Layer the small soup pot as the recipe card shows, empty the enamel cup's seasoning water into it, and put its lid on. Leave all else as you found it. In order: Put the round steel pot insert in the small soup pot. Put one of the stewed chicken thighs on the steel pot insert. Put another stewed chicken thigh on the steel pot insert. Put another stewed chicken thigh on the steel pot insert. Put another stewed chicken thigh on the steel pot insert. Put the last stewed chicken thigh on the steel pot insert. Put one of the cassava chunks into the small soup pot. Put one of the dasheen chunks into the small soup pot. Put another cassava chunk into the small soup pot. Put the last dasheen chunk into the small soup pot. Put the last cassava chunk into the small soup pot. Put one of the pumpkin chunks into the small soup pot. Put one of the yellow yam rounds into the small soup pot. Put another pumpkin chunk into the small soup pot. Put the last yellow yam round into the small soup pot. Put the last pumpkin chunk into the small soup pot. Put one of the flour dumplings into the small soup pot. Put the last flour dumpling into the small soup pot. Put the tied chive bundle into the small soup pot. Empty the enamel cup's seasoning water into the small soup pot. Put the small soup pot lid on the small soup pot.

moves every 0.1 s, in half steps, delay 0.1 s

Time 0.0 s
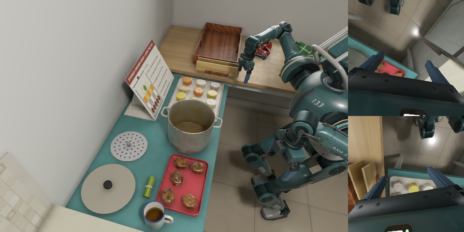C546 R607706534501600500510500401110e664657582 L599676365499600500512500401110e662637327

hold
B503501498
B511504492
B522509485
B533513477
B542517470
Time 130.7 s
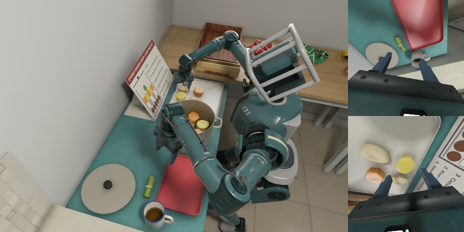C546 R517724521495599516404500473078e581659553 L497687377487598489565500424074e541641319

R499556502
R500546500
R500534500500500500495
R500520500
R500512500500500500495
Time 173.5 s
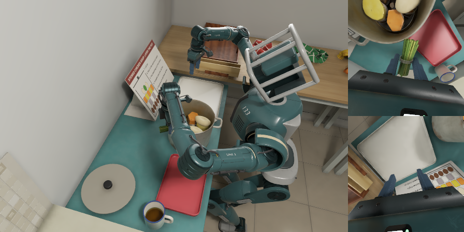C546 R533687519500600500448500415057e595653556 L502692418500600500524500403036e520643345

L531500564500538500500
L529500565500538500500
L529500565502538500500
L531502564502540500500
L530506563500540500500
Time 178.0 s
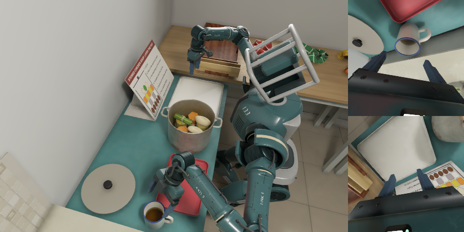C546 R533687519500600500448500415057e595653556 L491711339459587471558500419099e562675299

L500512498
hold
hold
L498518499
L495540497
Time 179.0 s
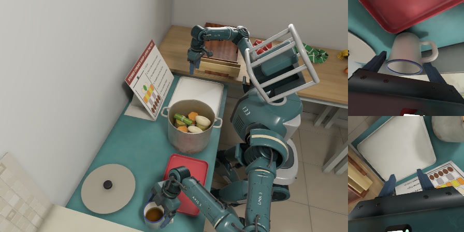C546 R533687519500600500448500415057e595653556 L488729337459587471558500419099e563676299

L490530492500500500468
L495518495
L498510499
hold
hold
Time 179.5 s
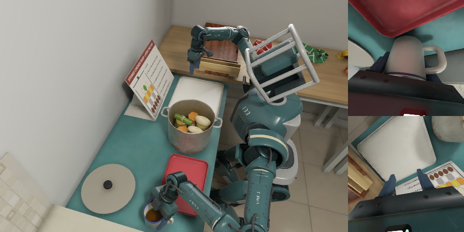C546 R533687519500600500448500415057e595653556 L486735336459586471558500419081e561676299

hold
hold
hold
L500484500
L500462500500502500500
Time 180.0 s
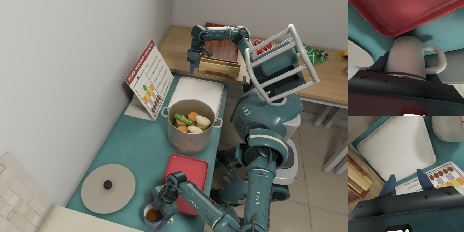C546 R533687519500600500448500415057e595653556 L486735336459587471558500419081e561676299

L498432500
L500412502500502500500
L501400504500502500500
L501396506498504500500
L503392514498504500500
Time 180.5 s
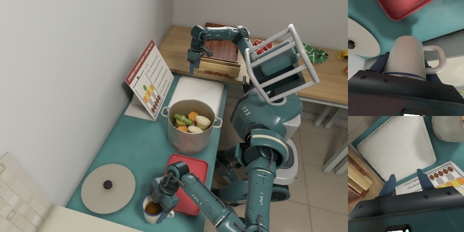C546 R533687519500600500448500415057e595653556 L487712336459587472556500417081e562675299

L508396523500504500500
L516402537500504500500
L521410552500504500500
L530426569500506500500e456456523
L535440582500506500500
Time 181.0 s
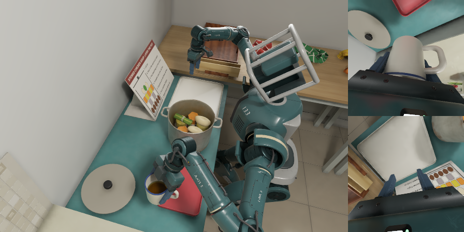C546 R533687519500600500448500415057e595653556 L491688347458587474553500415081e553667303

L539458589498506500500
L540474595500506500500
L543488598500506500500e448448546
L544494600500506500500e452438553
L544500600500506500500e462422561
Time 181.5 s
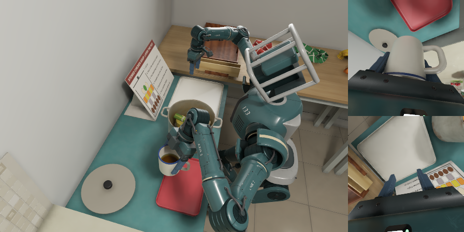C546 R533687519500600500448500415057e595653556 L502682372456586476548500412081e540653314

L544500600502506500500e474410568
L544500600502506500500e476408578
L544500600500504500500e471422588
L543500598500504500500e469436597
L544500600502506500500e474446601
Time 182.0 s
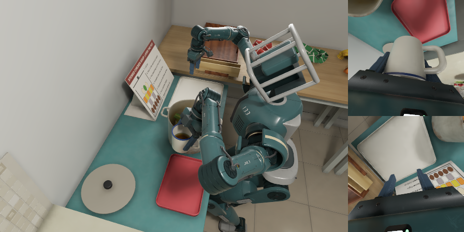C546 R533687519500600500448500415057e595653556 L514682398455586477543499410081e533632335

L544500600501506498500e478454602
L544500602503506497500e483460605
L544500602504506493500e489470602
L546502600507504488500e491480595
L548504601510504481500e491492589
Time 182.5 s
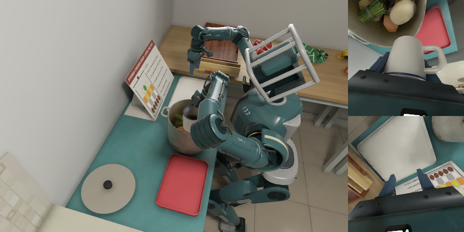C546 R533687519500600500448500415057e595653556 L526682423458589482539499408081e529623361

L548502601511504477500
L547502597510504475500
L543502588511504477500
L534502570510504481500
L523502552508502483500
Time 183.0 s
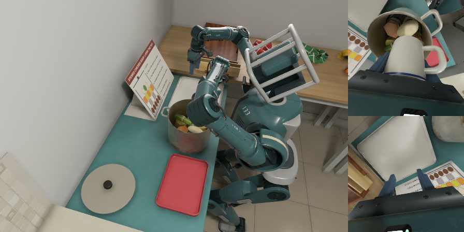C546 R533687519500600500448500415057e595653556 L537683446476597490535499407081e527624380

L514500530
hold
hold
hold
L502502501504500491500
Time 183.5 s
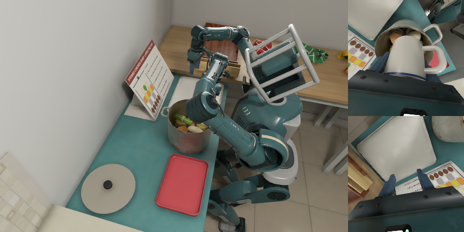C546 R533687519500600500448500415057e595653556 L539683450480598493535500406081e526625383

L507502504508500482500
L511502503510500475500
L514502505511500470500
L514504505511500468500
L514504505512500466500
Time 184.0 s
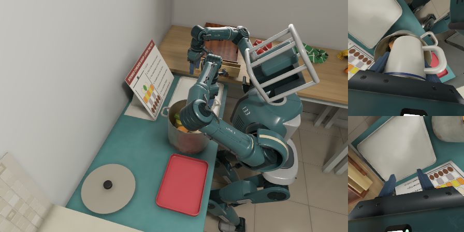C546 R533687519500600500448500415057e595653556 L542684451503600501535500406081e520633378

L514502505512500466500
L512502505512500466500e480536476
L509502504513500468500
L507502502511498470500
L504502501510500473500
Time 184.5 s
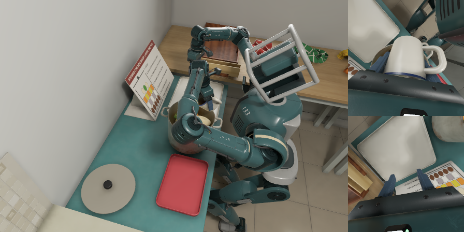C546 R533687519500600500448500415057e595654556 L545685452532594512535500406081e515643372

L502502501510500475500
L502500500509500477500
L500500500509500479500
L500502500509500479500
L498502500509500477500
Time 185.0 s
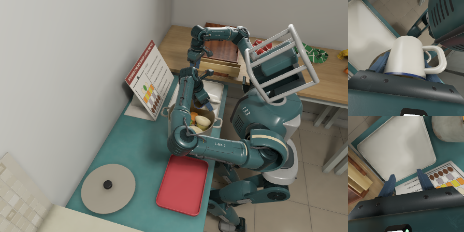C546 R533687519500600500448500415057e595654556 L545686452550584519535500406081e511653368

L498500499507500478500
L498500499507500478500
L498500499509500477500
L496500499509500477500
L495500497509500477500
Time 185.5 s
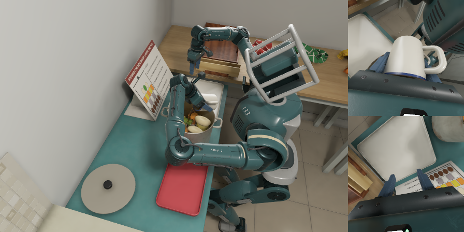C546 R533687519500600500448500415057e595654556 L544686452565572525535500406081e510660365

L495500497509500477500
L495500497509500477500
L496500499507500478500
L496500499509500477500
Re500498500 L493498498509500477500e499554496
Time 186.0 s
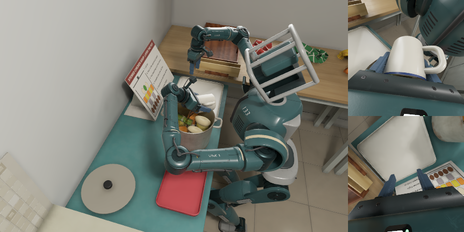C546 R533687519500600500448500415057e595654556 L543686451578555529535500406081e509670362

L493494496508500475500e501568498
L491492496510500473500e504568499
L491490498512500472500e506562500
L491488498512500472500e509564504
L491488496510500473500e512566507
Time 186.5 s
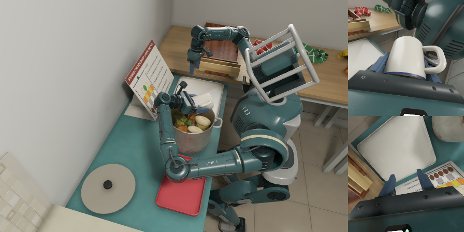C546 R533687519500600500448500415057e595653556 L540684450589530534535500406081e510689362

L491492496508500473500e513562509
L496496499506500482500e510544508
L498498500
L500498500501500498500e504516507
L500498500e504518509
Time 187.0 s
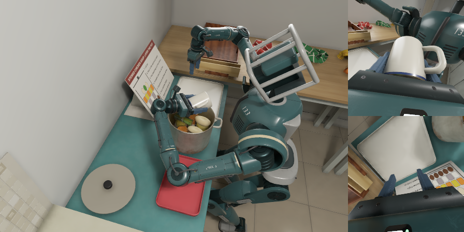C546 R533687519500600500448500415057e595653556 L539683450592516535536500407081e512699364

hold
hold
hold
hold
hold
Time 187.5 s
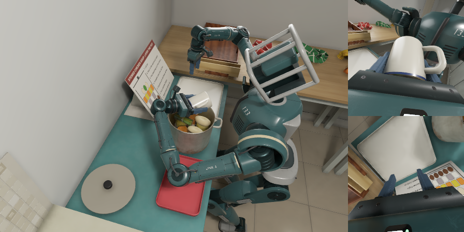C546 R533687519500600500448500415057e595653556 L539683450592516535535500406081e512700364

hold
hold
hold
hold
hold
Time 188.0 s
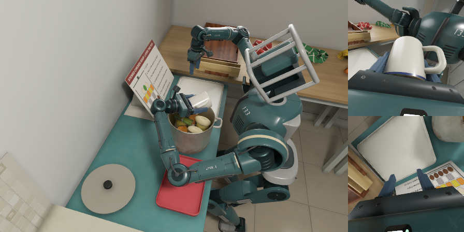C546 R533687519500600500448500415057e595653556 L539683450592516535535500406081e512700364

hold
hold
hold
hold
hold
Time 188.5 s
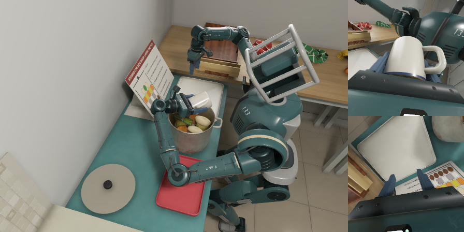C546 R533687519500600500448500415057e595653556 L539683450592516535535500407081e512700364

hold
hold
hold
hold
hold
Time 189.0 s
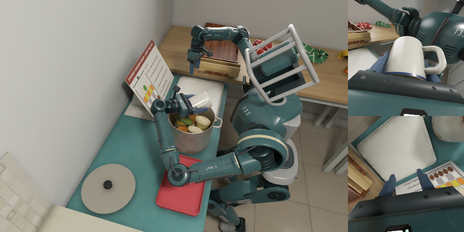C546 R533687519500600500448500415057e595653556 L539683450592516535535500407081e512700364

hold
hold
hold
hold
hold
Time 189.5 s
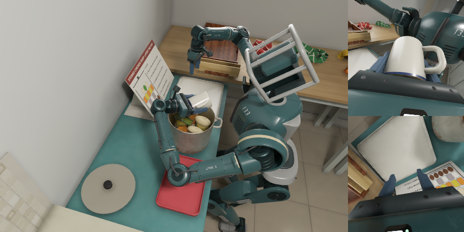C546 R533687519500600500448500415057e595653556 L539683450592516535535500407081e512700364

hold
L504504499497500511500
L510508499493500522500
L513508503489500530500
L514512505486500534500
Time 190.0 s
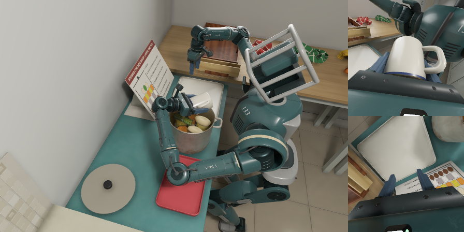C546 R533687519500600500448500415057e595653556 L541684450589530534536500407081e511696364

L514512505485500537500
L511510503485500537500
L509506504486500536500
L509500504486500536500
L509498502486500536500
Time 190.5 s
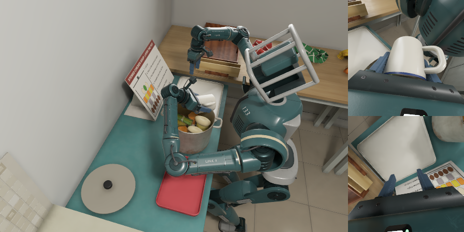C546 R533687519500600500448500415057e595653556 L543686451576559529536500407081e509686366

L506496499488500536500
L494488483491500523500
L482476461495500512500
L468466438495498512500
L459464418492496518500
